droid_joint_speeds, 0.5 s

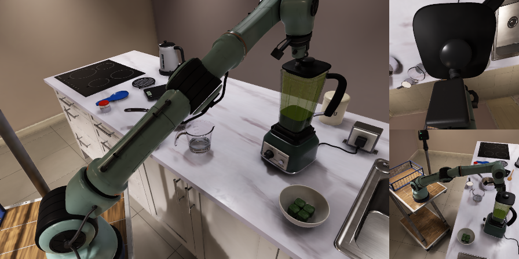R joints -6 53 54 36 -45 88 5, 987 151 402, 24 8 -97, 49 -87 5, 0. Camera 472 -465 711, 20 79 -58, 96 -29 -7

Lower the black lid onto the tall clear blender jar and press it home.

[0.00, 0.01, -0.01, 0.02, 0.01, 0.00, 0.00, 1.00]
